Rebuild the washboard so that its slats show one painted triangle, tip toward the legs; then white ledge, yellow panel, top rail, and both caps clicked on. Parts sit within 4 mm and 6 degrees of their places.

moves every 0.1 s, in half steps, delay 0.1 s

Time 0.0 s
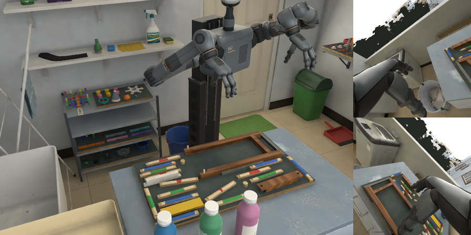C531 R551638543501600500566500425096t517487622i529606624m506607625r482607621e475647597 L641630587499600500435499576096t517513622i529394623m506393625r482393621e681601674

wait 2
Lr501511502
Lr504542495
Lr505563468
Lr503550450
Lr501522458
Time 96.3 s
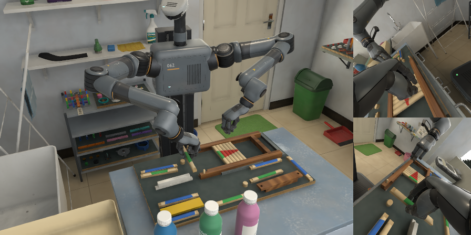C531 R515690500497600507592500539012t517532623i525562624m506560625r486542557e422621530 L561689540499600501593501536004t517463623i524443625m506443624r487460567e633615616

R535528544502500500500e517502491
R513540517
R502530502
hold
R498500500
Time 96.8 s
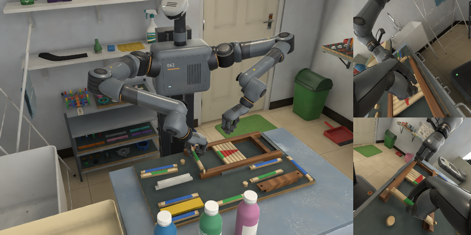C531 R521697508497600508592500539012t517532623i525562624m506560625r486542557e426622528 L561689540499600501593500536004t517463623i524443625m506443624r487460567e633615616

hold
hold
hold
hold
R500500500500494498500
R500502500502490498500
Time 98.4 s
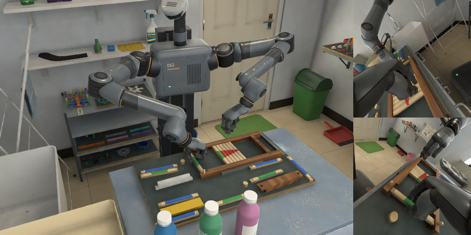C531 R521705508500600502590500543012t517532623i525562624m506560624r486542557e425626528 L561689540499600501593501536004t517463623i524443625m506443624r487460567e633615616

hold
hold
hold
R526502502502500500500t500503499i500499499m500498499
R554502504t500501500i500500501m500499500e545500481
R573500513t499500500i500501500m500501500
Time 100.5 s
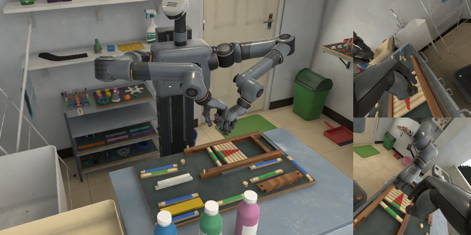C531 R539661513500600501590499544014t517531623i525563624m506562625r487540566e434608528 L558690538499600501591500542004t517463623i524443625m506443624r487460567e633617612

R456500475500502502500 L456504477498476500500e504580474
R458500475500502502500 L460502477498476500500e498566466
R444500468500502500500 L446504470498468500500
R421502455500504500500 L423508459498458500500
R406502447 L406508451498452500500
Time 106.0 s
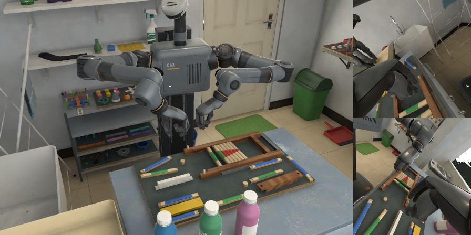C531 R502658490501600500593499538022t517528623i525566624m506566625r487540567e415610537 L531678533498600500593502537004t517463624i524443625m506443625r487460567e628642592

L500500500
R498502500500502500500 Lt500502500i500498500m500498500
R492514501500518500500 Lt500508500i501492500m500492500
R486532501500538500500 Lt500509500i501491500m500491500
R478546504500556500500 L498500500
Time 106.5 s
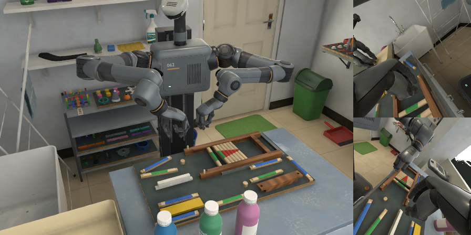C531 R501659490501600500593499535022t517528623i525566624m506566625r487540567e413610538 L532678533499600500593501536006t517465624i524442625m506442625r487460567e628642591

R472556504500568500500
R472560502500572500500
R472560502500572500500
R474560504498572500500e471496538
R476560506498574500500
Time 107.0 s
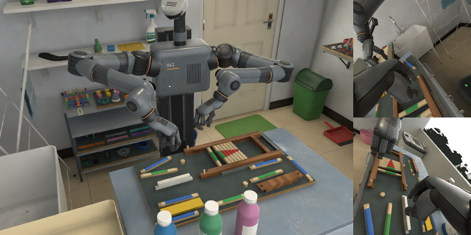C531 R494675490500600502596501471022t517528623i525566624m506566625r487540567e401611549 L531678533499600500593501536022t517473624i525434625m506434625r487460567e627642591

R476560506498574500500
R474562506500572500500
R476562504500572500500
R478562502498570500500
R482556501498554500500
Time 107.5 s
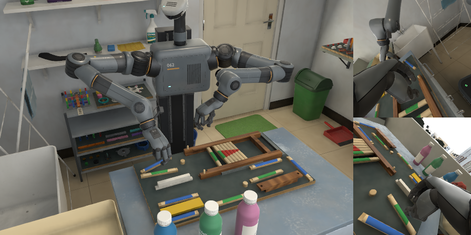C531 R487691491500600503555502416022t517528623i525566624m506566625r487540567e397615553 L531678533499600500593501536022t517473624i525434625m506434625r487460567e628642591

R488550501498536500500
R492530501498518500500
R498510500
hold
hold
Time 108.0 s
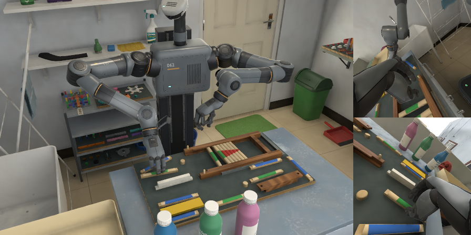C531 R484702491501600501528501404022t517528623i525566624m506566625r487540567e398622550 L531678533499600500593501536022t517473624i525434625m506434625r487460567e627642591

hold
R498512500500502500500
R498526500502504500500
R498530502e505508492
R498526502
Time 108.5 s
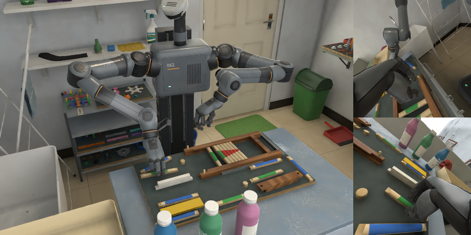C531 R484705491501600502526502404022t517528623i525566624m506566625r487540567e399623549 L531678533499600500593501536022t517473624i525434625m506434625r487460567e628642591

R500514500
hold
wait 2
R500504502t500505500i500496500m500495500
R500500500
Rt500505500m500495500
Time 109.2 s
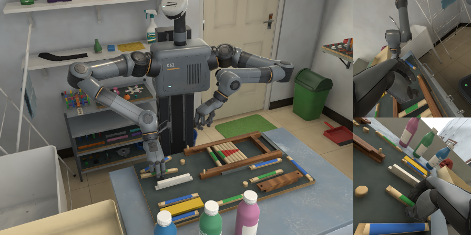C531 R484707491501600502526501403022t517528623i525566624m506566625r487540567e399624548 L531678533499600500593501536022t517473624i525434625m506434625r487460567e627642591

R500500502t500504500i500495500m500497500
Rt500502499i500499500m500499499
Rt501505498i500499499m500497498r500500498
Rt501507498i500498499m500496498r500500497
R500494500r500500497
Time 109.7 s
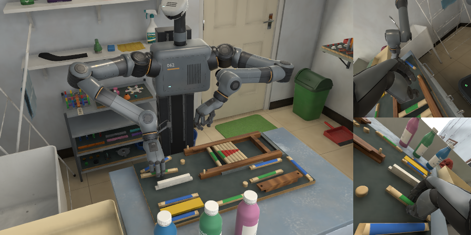C531 R484707491501600502526502404013t517532623i525562624m506561624r487540566e399624548 L531678533499600500593501536022t517473624i525434625m506434625r487460567e628642591

R500472500r500500497
R504448502500494500500i500497499r500500497
R521440507500474500500i500496499m500496499r500500497
R539450515502452502500r500500497
R549470517502438502500
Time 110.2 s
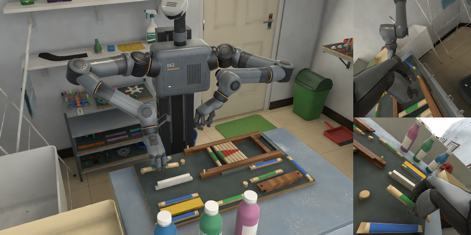C531 R485698492501600502535502406012t517533623i525562624m506561624r487540561e398620551 L531678533499600500593501536022t517473624i525434625m506434625r487460567e627642591

R553490518504430500500i500497499r500501497
R555500518504428498500e526484474
R555500518504428498500
R553498518504430498500r500501499
R553498518504430498500
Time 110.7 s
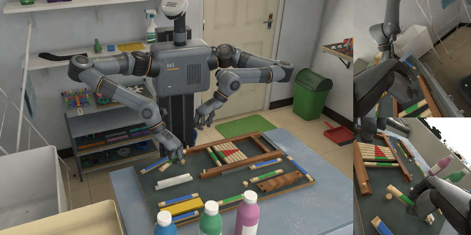C531 R498694497499600504580504440012t517533623i525562624m506561625r487541557e403615545 L531678533499600500593501536022t517473624i525434625m506434625r487460567e627642591

R553500518504428498500
R556500520504428498500
R556502522506428498500
R554502520506432498500
R541510517506446498500
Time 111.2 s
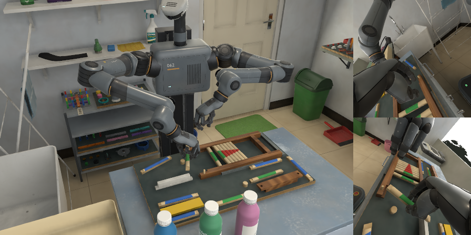C531 R513694503498600506600502504012t517533623i525562624m506561625r486542557e417618533 L531678533499600500593501536022t517473624i525434625m506434625r487460567e627642591

R529520514504462498500
R515516507502480498500
hold
hold
hold
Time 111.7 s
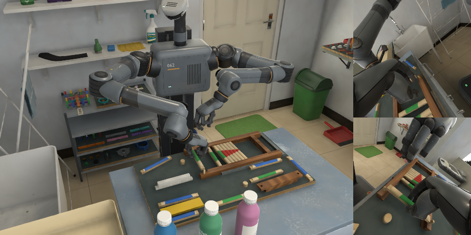C531 R522697506497600509591499541012t517533623i525562624m506561625r486542557e426625528 L532678533499600500593501536022t517473624i525434625m506434625r487460567e628642591

hold
hold
R500512498498500502500
R500522498498498502500
R502522496
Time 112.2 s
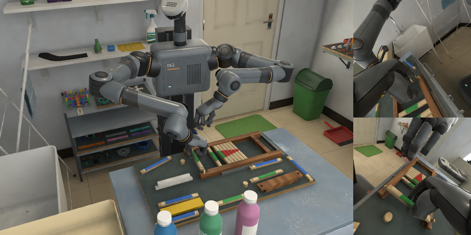C531 R522699506496600508591500541012t517533623i525562624m506561625r486542557e426625528 L531678533499600500593501536022t517473624i525434625m506434625r487460567e627642591

R502516496498498498500t499506498r500501500e506500498
R500516498494500498500e500496500
R500516500492500497500
R498516502490500495500
R498516502490500495500
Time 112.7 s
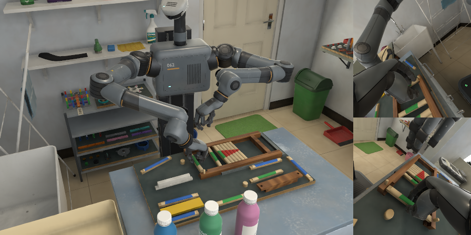C531 R522704505498600504591500541012t517532623i525562624m506561624r486543557e427627527 L531678533499600500593501536022t517473624i525434625m506434625r487460567e627642591

R498510502494500498500
R500504502
R500502502500500500500
hold
hold
R523502512t500503500i500499500m500498500
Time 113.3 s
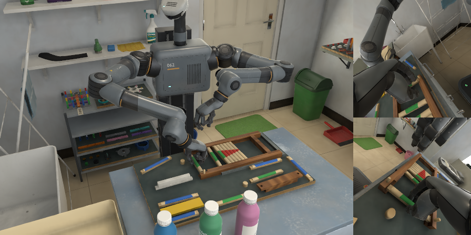C531 R522705506500600499591500541012t516532623i525561624m506560624r486543557e425627528 L531678533499600500593501536022t517473624i525434625m506434625r487460567e628642591

R546502523502502500500t500499500i500499500m500499500
R556502526t500501500i500501500m500500499
R550496521i500500499m500500499e533496488
R529474512i500499500e518480495
R506450504i500499500m500499500
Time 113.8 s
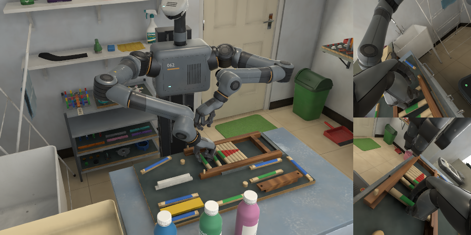C531 R532705510500600501591500541014t516531623i525562624m506561624r486543557e432627525 L532678533499600500593501537022t517473624i525434625m506434625r487460567e627642591

R488432495m500501500r500499501
R471426486t501500500i500501501r500499505
R446448474500502500500t501499500r500499505
R425478461r500499505e452490523
R413496454i500501500m500501501r500499505e452496525
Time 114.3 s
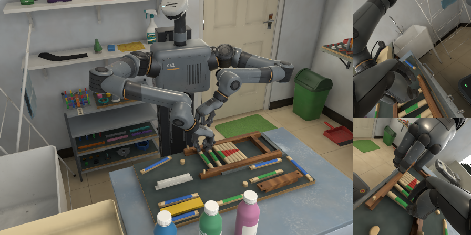C531 R527689508500600500592500540013t517532623i525562625m506562624r487542561e426620528 L532678533499600500593501536022t517473624i525434625m506434625r487460567e628642591

R408500452502502500500r500499504e456500525
R409502456r500499503e460502525
R413500456500502500500e464500525
R413502456500502502500
R415502458
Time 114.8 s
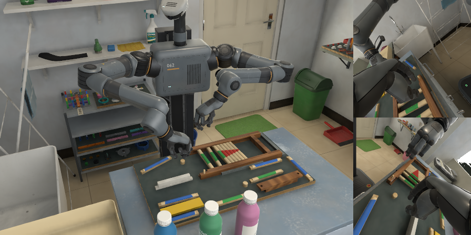C531 R503689495501600500592499539015t517531623i525563625m506563625r487540566e414620535 L531678533499600500593501536022t517473624i525434625m506434625r487460567e628642591

R431500465500502500500
R452500475
R477500488
R494500496
hold
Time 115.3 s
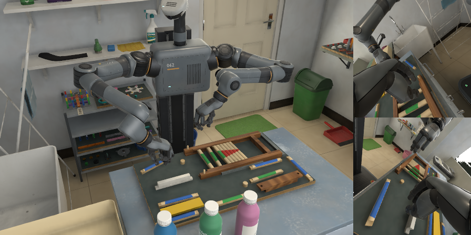C531 R487689487502600500593498537015t517531623i525563625m506563625r487540566e409621539 L531678533499600500593501536022t517473624i525434625m506434625r487460567e628642591

hold
Rt500502501i500497500m500496500 L506506473500486500500
Rt500504501i500495500m500494500 L514514443500468500500
Rt500505500i500495500 L520522418500454500500
Rt500505499m500497499 L525526404500446500500
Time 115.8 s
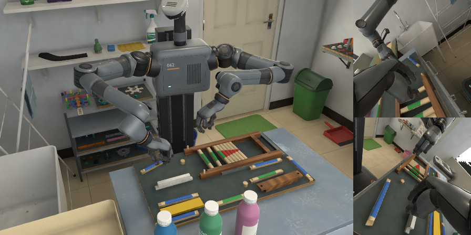C531 R487689487501600500593499537010t517533624i525560625m506559625r487540566e409621539 L533679527499600501588501547022t517473624i525434625m506434625r487460567e627643590

Rt500502500 L527526398500442500500
L527526396500442500500
Rm500501500 L525526396498442498500
L525528396498440498500
L527528396498440498500
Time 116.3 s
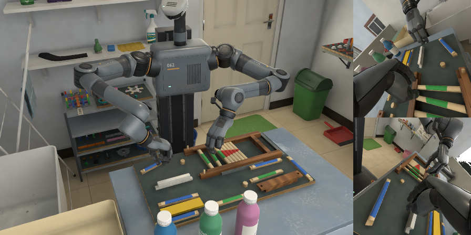C531 R487689486501600500593499537004t517537624i524557625m506556624r487540566e409621539 L539686502498600502557500582022t517473624i525434625m506434625r487460567e620649581

L527528396498440498500e450516451
L527526398498440498500e444510448
L527526398498442498500e434510447
L525526398498442500500e424506445
L523528402496444498500e418500448
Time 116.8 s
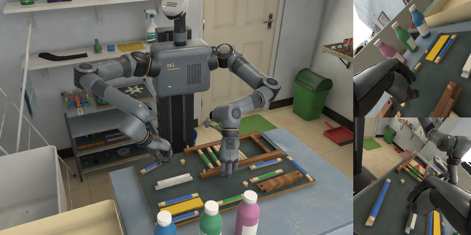C531 R487689486501600500593499537004t517537624i524557625m506557624r487540566e409621539 L548694471499600502499498600022t517473624i525434625m506434625r487460567e604654566

L519530424496456498500
L513532451498470498500
L508520477
L504506494
L502500500498498500500
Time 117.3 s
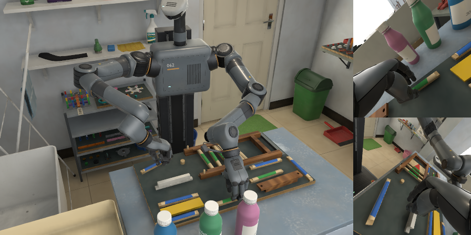C531 R487689486501600500593499537004t517537624i524557625m506557624r487540566e409621539 L552702453499600501465498594022t517473624i525434625m506434625r487460567e588654557

hold
hold
L498514500
L500526500
L500530500
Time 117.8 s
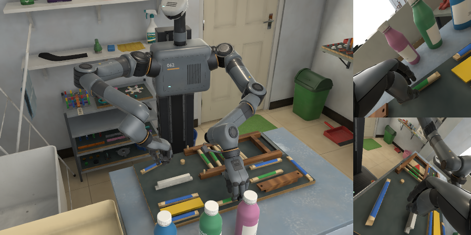C531 R487689486501600500593499537004t517537624i524557625m506557624r487540566e409621539 L552703453499600501464499593022t517473624i525434625m506434625r487460567e588655557

L500526498
L500516500
hold
hold
hold
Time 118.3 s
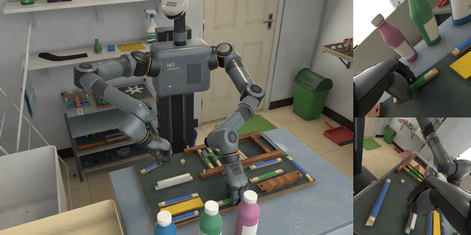C531 R487689487501600500593499537004t517537624i524557625m506557624r487540566e409621539 L552707453499600500464499593022t516472624i525434625m506434625r487460567e586656557

L500504500t500494500i499505500m500505500
L500500500
Lt500493500i499506500m500505500
Lt501495499i500502499m500502499
Lt501492498i500503499m500503499r500500498
Lt501491497i500503499r500500497
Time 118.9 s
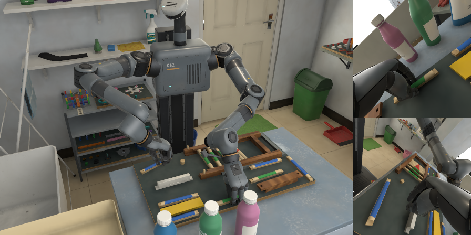C531 R487689486501600500593499537004t517537624i524557625m506557624r487540566e409621539 L552707453499600501464499593013t516469624i525439625m506439625r487460567e587656557

Lt501491498i500505499m500504499r500500497
L500496500t501492498r500500497
L500474500m500504498r500500497
L500448500r500500497
L500426500
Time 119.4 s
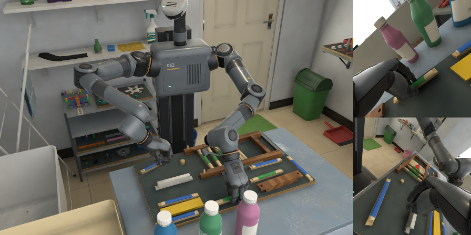C531 R487689486501600500593499537004t517537624i524557625m506557624r487540566e409621539 L552704453499600500464499593012t516467624i525439625m506439624r487460562e587656557

L496414504500504500500r500500497e518462495
L484424525500522500500
L471442548502542502500
L462470565504554502500r500499498
L457490573504562502500
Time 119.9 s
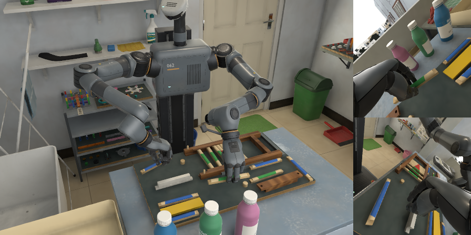C531 R487689486501600500593499537004t517537624i524557625m506557624r487540566e409621539 L547685460499600501486499599012t516467624i525439625m506439624r487460558e595649558

L453500575504566504500
L451502576504568504500r500498499
L451502576504568504500e534496526
L453502577504566506500e525496520
L453500577504566506500
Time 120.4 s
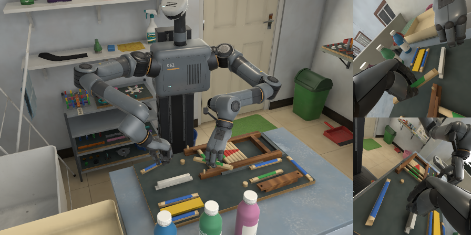C531 R487689486501600500593499537004t517537624i524557625m506557624r487540566e409621539 L534685481498600504546497589012t516467624i525439625m506439624r486457556e606650566

L453500575504566506500
L453502575504566506500
L453508573505564508500
L462530559504552506500
L473554542502538504500
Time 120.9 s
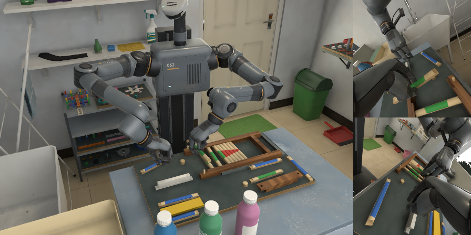C531 R487689486501600500593499537004t517537624i524557625m506557624r487540566e409621539 L522686501497600508588499547012t516467624i525439625m506439624r486457556e609651569

L488560523502520502500
L496550506
L500530500
hold
hold
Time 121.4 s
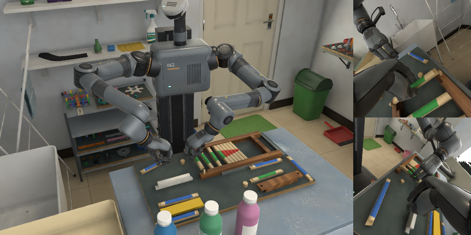C531 R487689486501600500593499537004t517537624i524557625m506557624r487540566e409621539 L519698505497600509594500535012t516467624i525439625m506439624r486457556e607657570

hold
hold
L502502500502502502500
L506504498502502504500
L504512500502500502500
L502518500
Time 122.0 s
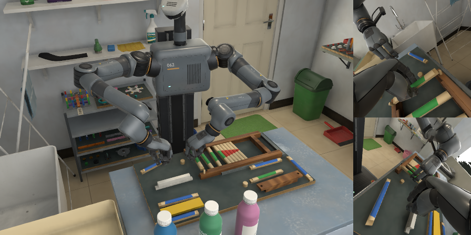C531 R487689486501600500593499537004t517537624i524557625m506557624r487540566e409621539 L520698505495599510594501534012t516467624i525439625m506439624r486457556e607658571

L500516498
L502512494
L502514496496500498500
L500518502492500497500
L500518504490500497500
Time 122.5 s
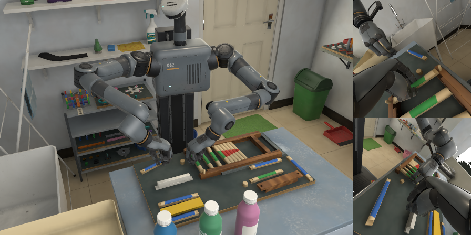C531 R487689486501600500593499537004t517537624i524557625m506557624r487540566e409621539 L520702505496599510594501534012t517467624i525439625m506439624r486457556e607659571

L498516506490500497500
L498510504
hold
hold
L500504500500500500500
Lt500492497m500502499
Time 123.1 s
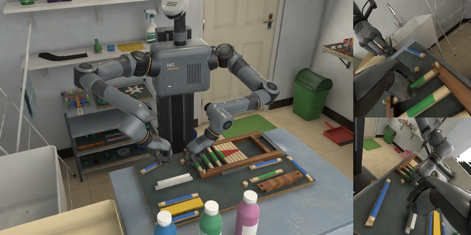C531 R487689486501600500593499537004t517537624i524557625m506557624r487540566e409621539 L520705505498600503594501535012t516467624i525439625m506439624r486457556e608661573

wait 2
L500502500
L500502500500500498500t500494499i500504499m500502500
L498500500501500492500t500498500i500501500m500501500
L496496500505500484500t500501500i500499500m500499500
L494494500508500475500t500501500i500499500
L494492500510500469500t500502500i500498500m500498500
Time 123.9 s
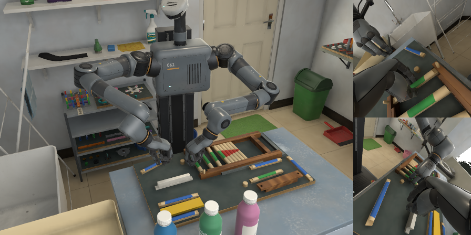C531 R487689487501600500593499537004t517537624i524557625m506557624r487540566e409621539 L520705505502600504594497535013t516468624i525439625m506439624r486457556e606659570

L494490500512498467500t500502500i500497500m500497500
L498490502510498469500t500502500i500497500
L525492512507500479500t501502500i500497500r500501505
L556496524503500490500m500499500e537486519
L572498529r500501505e557488536
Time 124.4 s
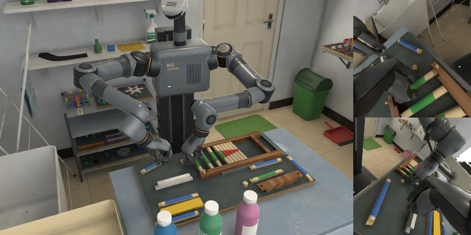C531 R486689486501600500593499537004t517537624i524557625m506557624r487540566e409621539 L522703507530594513588467533020t516471624i525435625m506435624r486457557e599652562

R508498501500502500500 L574500529r500501504
R528500500500512500500 L562500524r500501503
R552502498500522500500e515492489 L547496517r500501502
R580502498500534500500e525488482 L531474508
R600502499500542500500e533488478 L528456500500500500500
